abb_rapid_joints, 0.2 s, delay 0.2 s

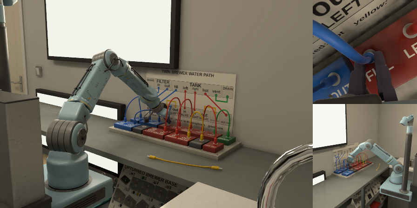R joints -22 48 -24 87 -20 17 45, 744 28 69, 58 -26 -77, -42 -91 -1, 12. Torso joints 536. Base. Camera -575 -856 474, 79 58 -19, 59 -81 2
MoveAbsJ [-22.4,47.6,-24.1,87.1,-19.6,17.2,45.0], vmax, fine, tool0;
g_MoveTo 12.3;
Set_torso [535.8];
Set_base [0.0,0.0,0.0];

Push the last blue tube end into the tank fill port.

MoveAbsJ [-21.1,48.8,-22.5,86.6,-19.2,17.9,44.2], vmax, fine, tool0;
g_MoveTo 0.5;
Set_torso [533.7];
Set_base [0.0,0.1,0.0];
